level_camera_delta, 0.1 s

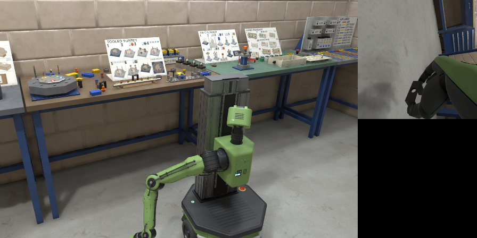R -295 1403 1237, -42 77 48, -81 -8 -58, 26, tips 14 19 124, 15 75 125, 6 45 63, -11 43 56. Base. Camera 1472, 1 41 91, 100 -3 0

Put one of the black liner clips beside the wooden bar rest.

R500476500500500500485t501527493i504472493m500500500r500501500 B500500500
